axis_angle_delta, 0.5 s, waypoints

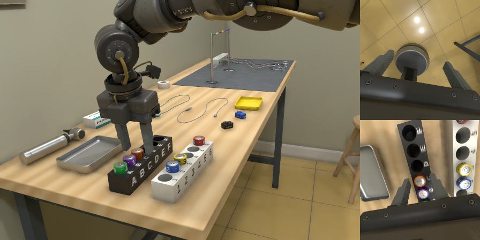R 461 -763 63, -12 -12 -99, -72 69 0, 44. L 527 -8 218, 0 0 -100, 0 -100 0, 110. Camera 581 -164 342, -32 -88 -35, -93 36 -4

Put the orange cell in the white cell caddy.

right position: 0.1 0.0 -0.8; rotation: -0.06 -1.00 -0.06 0.1
left position: 0.0 0.0 0.0
